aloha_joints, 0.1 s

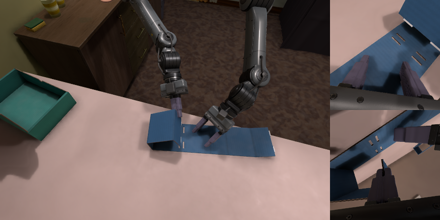R joints 0 5 -40 76 22 -13 38, 520 -26 83, 86 21 -46, 0 91 40, 3. L joints 19 -5 9 45 -36 -31 148, 575 72 21, 46 -55 -70, -77 -64 0, 61. Torso joints 612. Base. Camera 856 -46 641, -53 -5 -84, -8 100 0
[0.328, -0.091, 0.162, 0.782, -0.627, -0.535, 2.587, 0.65, -0.002, 0.083, -0.703, 1.319, 0.389, -0.230, 0.670, 0.03, 0.612, 0.000, 0.000, 0.000]

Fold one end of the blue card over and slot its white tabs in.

[0.324, -0.091, 0.153, 0.765, -0.607, -0.532, 2.576, 0.65, 0.039, 0.036, -0.755, 1.241, 0.485, -0.303, 0.531, 0.05, 0.611, 0.000, 0.000, 0.000]
